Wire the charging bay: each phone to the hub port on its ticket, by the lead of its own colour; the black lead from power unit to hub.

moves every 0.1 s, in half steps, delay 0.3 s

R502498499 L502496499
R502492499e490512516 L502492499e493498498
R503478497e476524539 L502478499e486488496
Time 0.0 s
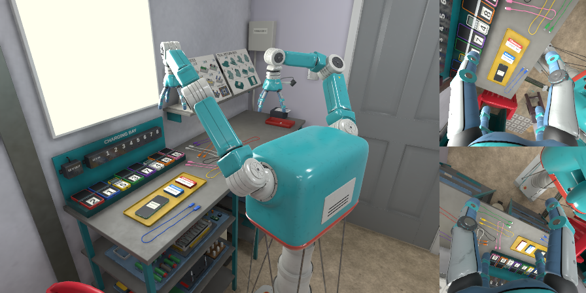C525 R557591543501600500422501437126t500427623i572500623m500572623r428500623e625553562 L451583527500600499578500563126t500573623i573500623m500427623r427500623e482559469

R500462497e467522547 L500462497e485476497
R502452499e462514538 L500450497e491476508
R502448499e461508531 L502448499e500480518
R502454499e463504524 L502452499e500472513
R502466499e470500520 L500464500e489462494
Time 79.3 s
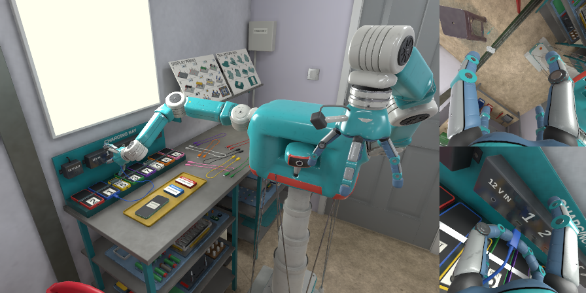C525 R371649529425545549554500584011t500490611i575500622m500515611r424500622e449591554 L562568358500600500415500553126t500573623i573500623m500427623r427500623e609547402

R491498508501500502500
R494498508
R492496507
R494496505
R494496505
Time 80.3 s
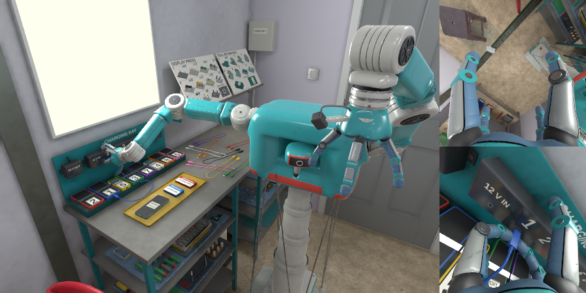C525 R368650530425543550555499583011t500491611i576500621m500515611r424500622e448592553 L562568358500600500415500553126t500573623i573500623m500427623r427500623e609547402

hold
Rt500523474i499500500m500467460r501500500
hold
R494496508
R492496509
R491496511
R488496513
R485496516
R483496517
R486498515
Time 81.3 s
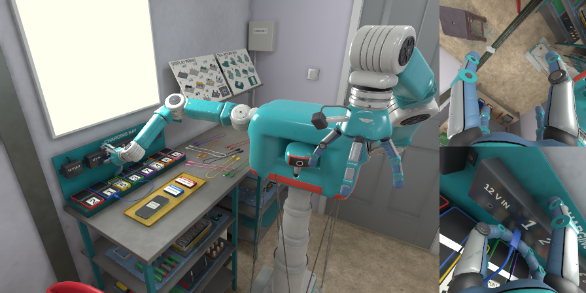C525 R367650530425543550555499584011t500491610i575500622m500515611r425500621e448593553 L562568358500600500415500553126t500573623i573500623m500427623r427500623e609547402

R486496515
hold
hold
R489496512t500521478i502500499m500468465r498500500
R492496509t500511489i510500495m500477482r492500497
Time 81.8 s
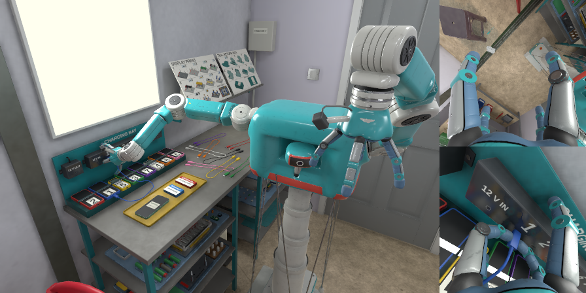C525 R366650531425543550555499584011t500491610i575500621m500516611r425500621e448593553 L562568358500600500415500553126t500573623i573500623m500427623r427500623e609547402

R495498507t500497499i513500493m500494497r486500492
R498498504500500500500t500492501i516500490m500502501r485500491
R500496500t500491501i513500491m500503501r488500492
R505494496m500504501r491500493
R512490492499500498500t500498501m500503501
R518486490m500501500
R528478484495500494500t500501500r498500498
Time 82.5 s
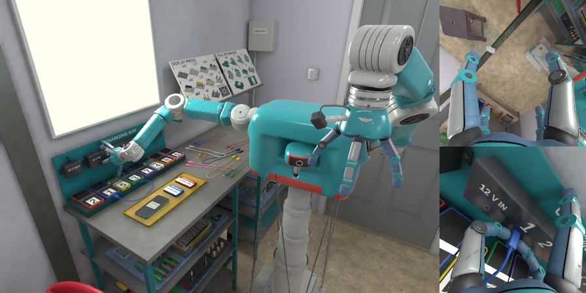C525 R366650531425543550555499583018t500484611i592500612m500516611r408500613e448593553 L562568358500600500415500553126t500573623i573500623m500427623r427500623e609547402

R542472475492500488500m500499500
R555466466486500480500
R566464457481500472500
R578470449476500463500
R586478444471498457500r497500497
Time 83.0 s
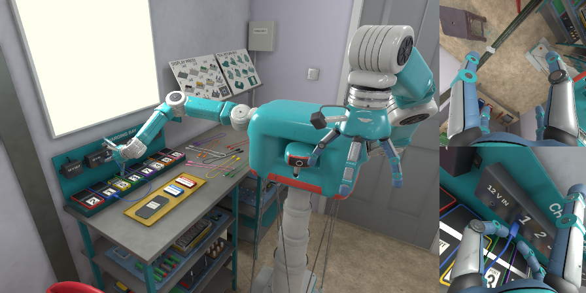C525 R373646527427548548555499584022t500482611i596500609m500518611r405500610e449589555 L562568358500600500415500553126t500573623i573500623m500427623r427500623e609547402

R594488443471488454500
R598500445475476456500
R602514447482460460500
R604526450488444468500
R606532451492434472500
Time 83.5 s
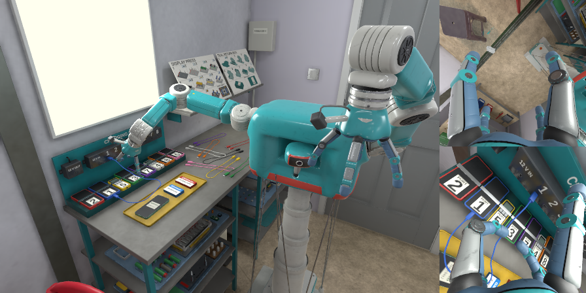C525 R395641513448580531551499586022t500482611i596500609m500517611r405500610e452581559 L562568358500600500415500553126t500573623i573500623m500427623r427500623e609547402

R604532453495432473500
R606534451499430474500
R606534451502430475500
R606534451506428474500
R604534453510430475500e472526455
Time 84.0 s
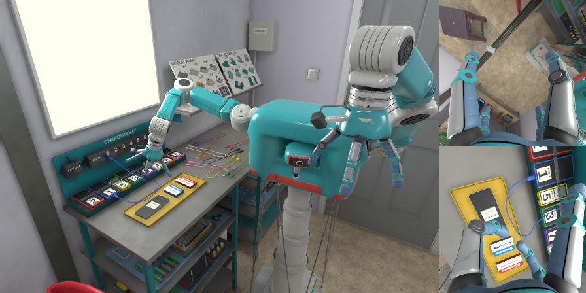C525 R424648497468595501500499600022t500482611i596500609m500517611r405500610e456577565 L562568358500600500415500553126t500573623i573500623m500427623r427500623e609547402

R598534455511434480500
R590532457513438484500
R570528468511454488500
R547518481506470492500
R525508492503484495500
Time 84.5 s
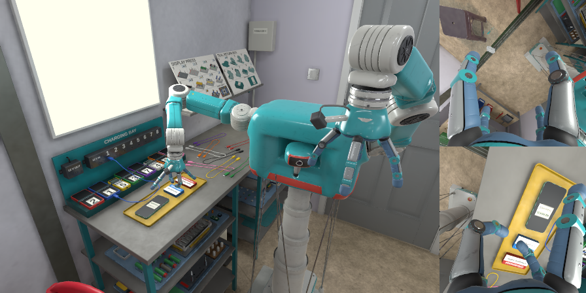C525 R453658484493600495439499579022t500482611i596500609m500517611r405500610e450583555 L562568358500600500415500553126t500573623i573500623m500427623r427500623e609547402

hold
R500498500500500500500
hold
hold
B495500500
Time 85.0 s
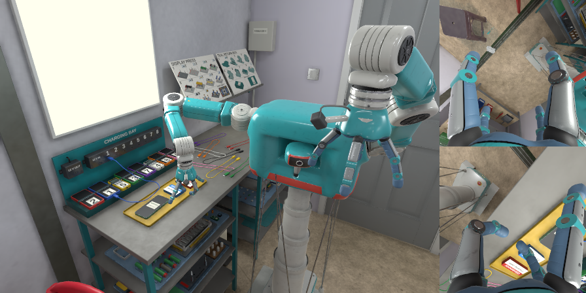C525 R465663479501600500420500560022t500482611i596500609m500517611r405500610e447589546 L562568358500600500415500553126t500573623i573500623m500427623r427500623e609547402

B485500500
B475500499
B466500499
B457500499
B449500498
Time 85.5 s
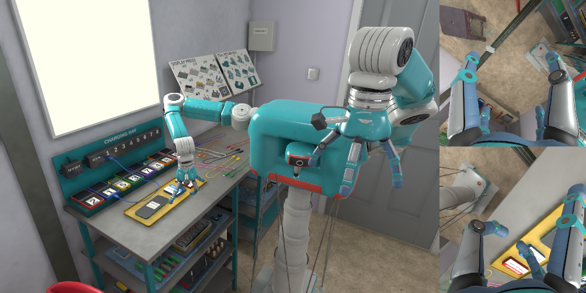C525 R466664481501600501420500560022t500482611i596500609m500517611r405500610e448589548 L563569359500600501415500553126t500573623i573500623m500427623r427500623e611547404

B442500498
B437500497
B435500497
R501498502 B433500497
B434500497
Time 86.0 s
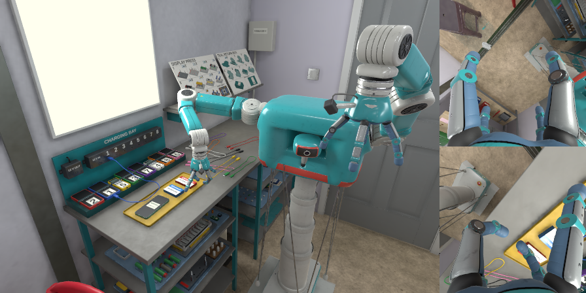C525 R479663503501600501420500560022t500482611i596500609m500517611r405500610e462589570 L576568381500600501415500553126t500573623i573500623m500427623r427500623e624547426

B435500497
B440500498
B444500498
B451500498
B461500498
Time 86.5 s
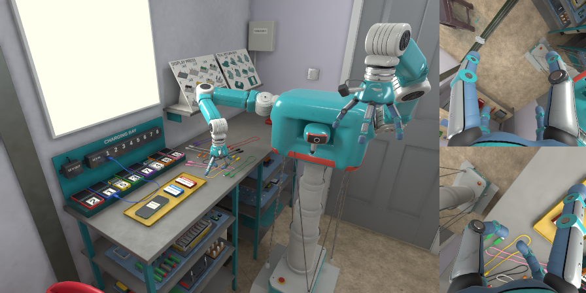C525 R499663534500600500421500561022t500482611i596500609m500517611r405500610e481589601 L595568412500600500416500554126t500573623i573500623m500427623r427500623e643547455

B470500497
B479500498
B490500498
hold
hold
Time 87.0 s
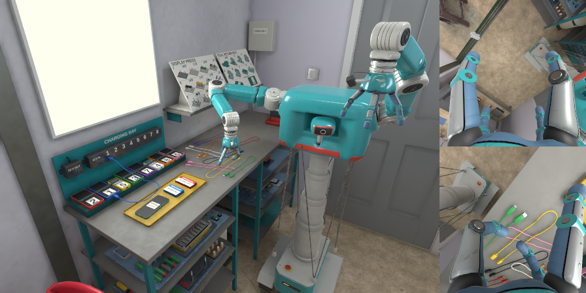C525 R512663555500600500421500561022t500482611i596500609m500517611r405500610e494589622 L608568433500600500416500554126t500573623i573500623m500427623r427500623e656547476

hold
hold
hold
hold
hold
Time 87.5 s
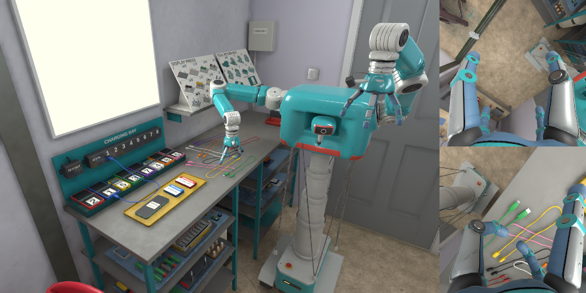C525 R513663557500600500421500561022t500482611i596500609m500517611r405500610e496589625 L608568434500600500416500555126t500573623i573500623m500427623r427500623e657547478

hold
hold
R503510500t500499500m500502500 B500500500
R503524495t500490500m500510500
R505536490500498500500t500485503m500518505
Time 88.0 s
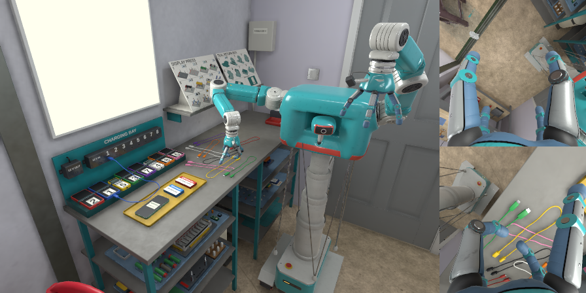C525 R513663557500600500421500561022t500482611i596500609m500517611r405500610e496589625 L608568435500600500416500555126t500573623i573500623m500427623r427500623e657547478

R505542490t500482509m500525512
R505538493498498501500t500483511
R503528495
R503514497
hold
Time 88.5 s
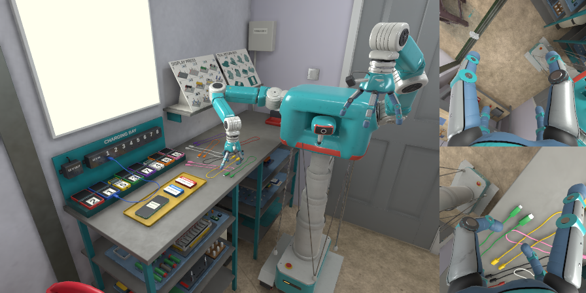C525 R514671556501600500421500561051t500468615i596500609m500533617r405500610e495594621 L608568435500600500416500555126t500573623i573500623m500427623r427500623e657547478

hold
Rt500498500
hold
hold
R508508488497508497500
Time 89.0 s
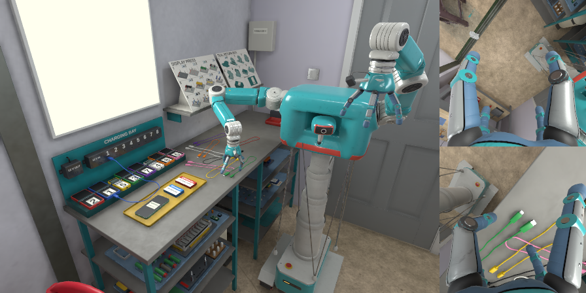C525 R514675555500600500420500560074t500457623i596500609m500545623r405500610e495597620 L608568435500600500416500555126t500573623i573500623m500427623r427500623e657547478

R515520471493516492500
R515528466492518491500
R514530470493516492500
R510528484496510495500
R503522497
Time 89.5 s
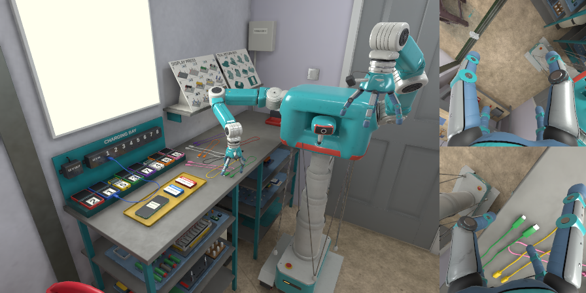C525 R516677552503600498424504565076t500456623i596500609m500545623r405500610e494599618 L608568435500600500416500555126t500573623i573500623m500427623r427500623e657547478

R491512508
R483504514498500501500
R482500516
R486500515
R492498509
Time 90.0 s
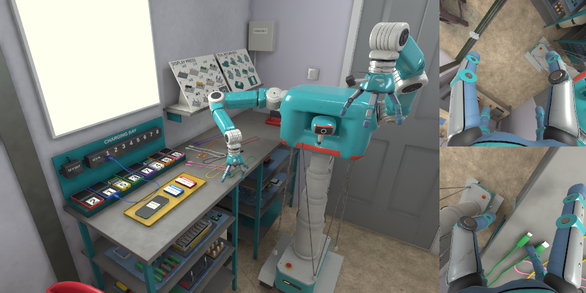C525 R517685548506600494430508570076t500456623i596500609m500545623r405500610e494604615 L608568435500600500416500555126t500573623i573500623m500427623r427500623e657547478

hold
Rm500503500
hold
Rt500504497m500496496r498500499
R501500502501500502500t500509493m500488489
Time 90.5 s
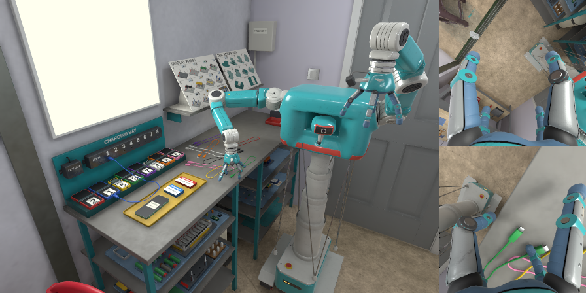C525 R514685550506600494430508571074t500456623i596500609m500543623r405500610e494603618 L608568435500600500416500555126t500573623i573500623m500427623r427500623e657547478

R501502504504500505500t500512490m500487489
R501502504504500507500t500512491m500488492
R502502506504500507500t500509494m500489497
R504502507504500507500m500489499
R504502507502500506500t500503499m500494499
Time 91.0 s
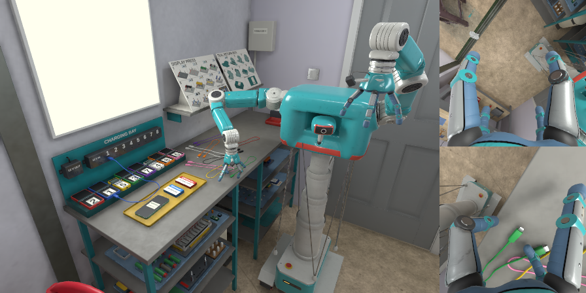C525 R514685551504600495429506571055t500464617i596500609m500533614r404500609e494604617 L608568435500600500416500555126t500573623i573500623m500427623r427500623e657547478

R503502503501500504500t500503500m500495500
R500502503t500505500m500497500
R500502503m500499500
R498502504t500507497i499500501m500492495r502500502
Rt500502500i500500499m500499500r499500500
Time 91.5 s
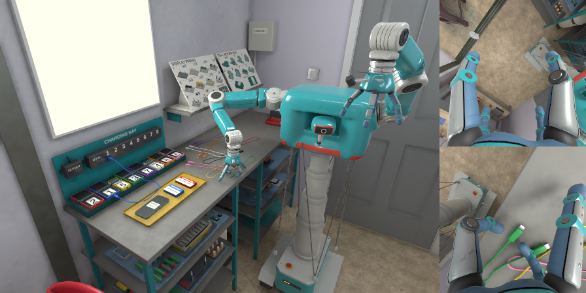C525 R514687552498600498429500571034t500474611i596500609m500521611r404500608e494605616 L608568435500600500416500555126t500573623i573500623m500427623r427500623e657547478

R498500501t500503498i499500500m500494497r501500501
R498500501t500508496i498500502m500488493r503500503
Rt500500501i503500497m500503502r499500499
R500498503i503500497
R500500503m500509505r498500498
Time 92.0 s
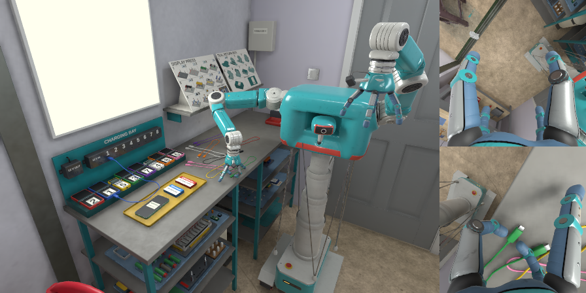C525 R514688552498600498429500571022t500481610i594500610m500516610r404500609e494605616 L608568435500600500416500555126t500573623i573500623m500427623r427500623e657547478

Ri503500497r499500499
R501500502
R501502502i503500497
R501504502
R501502502
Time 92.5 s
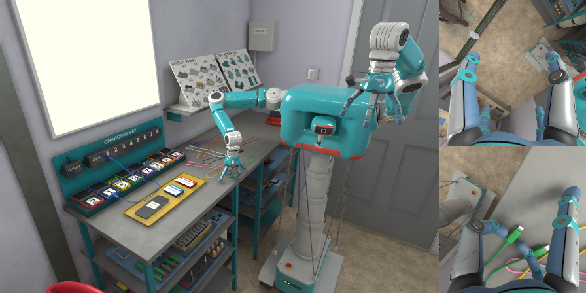C525 R513688553498600498429500571024t500481611i593500612m500519611r404500609e494605617 L608568435500600500416500555126t500573623i573500623m500427623r427500623e657547478

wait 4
R501502502
hold
R500500503
Rt500500501
hold
hold
R501498502t500505500i504500496m500496500
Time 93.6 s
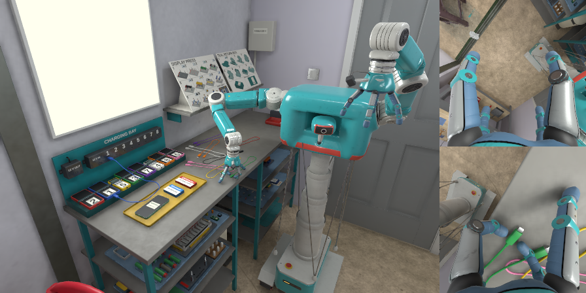C525 R513689553498600498429500571024t500481611i592500612m500519611r404500608e494606616 L608568435500600500416500555126t500573623i573500623m500427623r427500623e657547478

hold
Rm500495500
Rt500504500m500495500
Rt500504500m500495500
Rt500504500m500495500
Rt500501500m500499500
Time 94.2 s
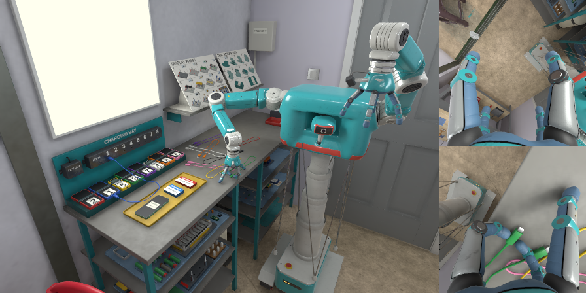C525 R513689553498600498429500571016t500486611i592500612m500515611r404500608e494606616 L608568435500600500416500555126t500573623i573500623m500427623r427500623e657547478

Rt500503497i503500497m500494495r502500502
Rt500508494i501500500m500487490r505500504
Rt500511491i498500502m500483486
Rt500510492i496500503m500485488r505500504
Rt500511492i495500504m500484488r505500504
Ri495500504r505500504
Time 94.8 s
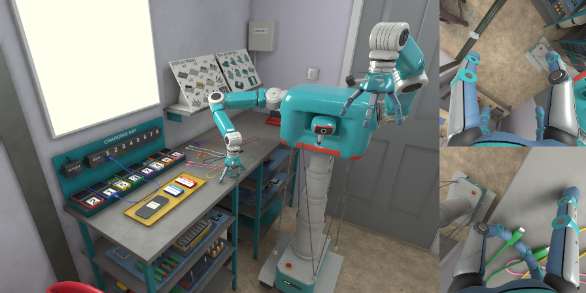C525 R513689553498600498429500571008t500489610i592500612m500511610r404500609e494606616 L608568435500600500416500555126t500573623i573500623m500427623r427500623e657547478

Ri495500503m500483487r505500504
Rr505500504
hold
Ri494500504r505500504
hold
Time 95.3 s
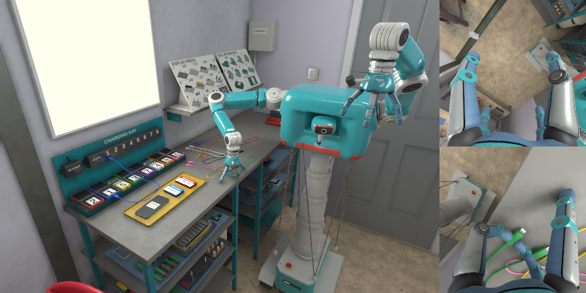C525 R513689553498600498429500571007t500490610i589500615m500511610r406500611e494606616 L608568435500600500416500555126t500573623i573500623m500427623r427500623e657547478

hold
hold
hold
hold
hold
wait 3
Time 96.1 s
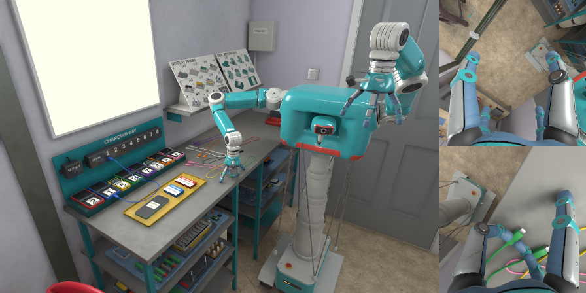C525 R513689552498600498429500571007t500490610i587500616m500511610r407500611e494606616 L608568435500600500416500555126t500573623i573500623m500427623r427500623e657547478

hold
hold
hold
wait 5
R500494503500502500500
R498484501500504500500
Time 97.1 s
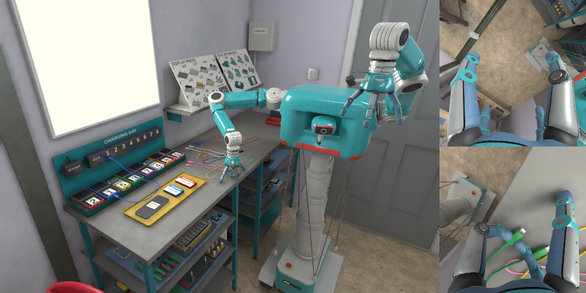C525 R513689552498600498429500571007t500490610i587500616m500511610r407500611e494606616 L608568435500600500416500555126t500573623i573500623m500427623r427500623e657547478

R496474498498512504500r505500504
R493468498494524508500i497500501r506500504
R487468498492540512500
R483470496490554516500i498500501r504500503
R481472493491562521500i496500502r505500503
R479476491493568522500
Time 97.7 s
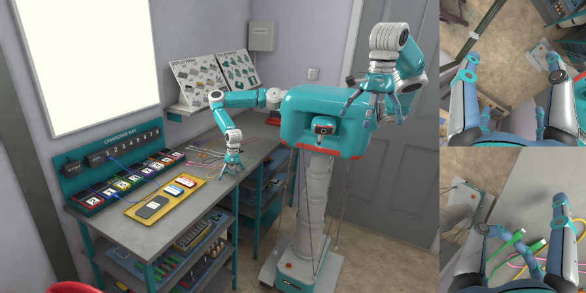C525 R512684552495600496437500578007t500490610i582500619m500511610r413500616e494603618 L608568435500600500416500555126t500573623i573500623m500427623r427500623e657547478

R479476491495570525500r501500500
R478476493498568525500i498500501r501500500
R479476491501564523500i498500501r502500501
R481478493503560521500
R486484496503546516500r504500502e500504460
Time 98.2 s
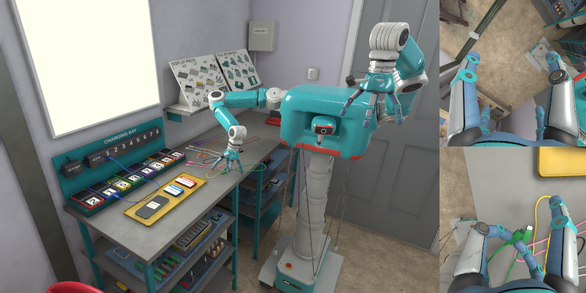C525 R506677550473596499491499600007t500490610i577500621m500511610r419500620e494604615 L608568435500600500416500555126t500573623i573500623m500427623r427500623e657547478

R493488498503530510500e501502470
R497492500502516506500
hold
hold
R501498502500500500500
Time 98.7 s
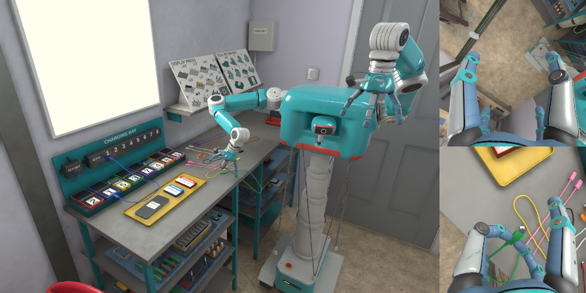C525 R501673549461591517538500592007t500490610i576500622m500511610r423500621e494607604 L608568435500600500416500555126t500573623i573500623m500427623r427500623e656547478

hold
hold
hold
hold
hold
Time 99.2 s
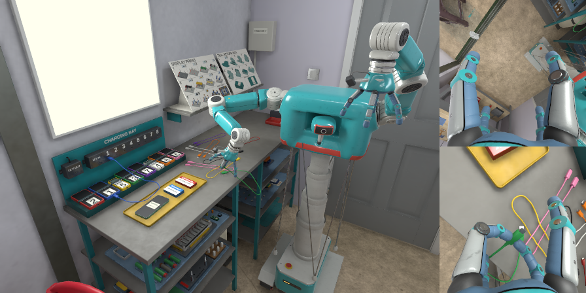C525 R501673549461590518540500591007t500490610i576500622m500511610r423500622e494607603 L608568435500600500416500555126t500573623i573500623m500427623r427500623e656547478

hold
hold
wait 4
B501500501
B509500509
B523500524
